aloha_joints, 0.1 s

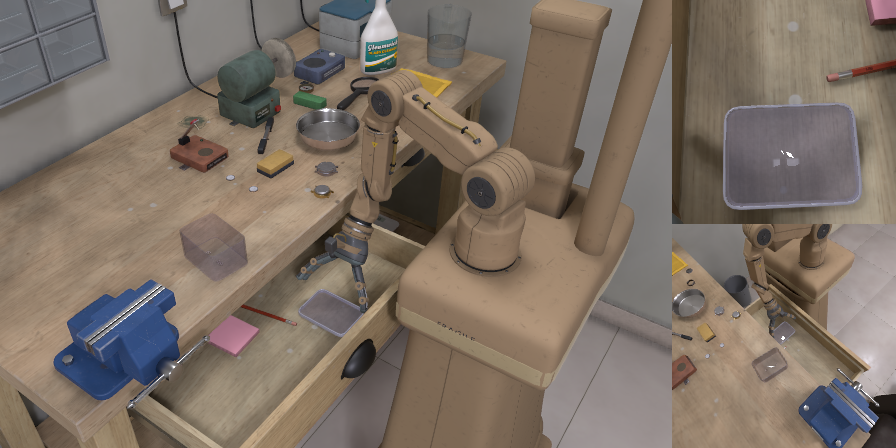R joints 102 66 111 67 43 -99, 138 -266 68, 59 -4 -80, -2 -100 3, 106, tips 0 -75 115, 10 74 116, -10 74 117. Torso joints 476. Camera 913 281 1007, -64 -44 -63, -57 82 -1
[1.781, 1.158, 1.932, 1.168, 0.747, -1.734, 1.00, 0.000, -0.075, 0.115, 0.010, 0.074, 0.116, -0.010, 0.074, 0.117, 0.476]

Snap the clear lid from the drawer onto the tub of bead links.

[1.779, 1.178, 1.913, 1.178, 0.742, -1.739, 1.00, 0.000, -0.075, 0.115, 0.010, 0.074, 0.116, -0.010, 0.074, 0.116, 0.476]
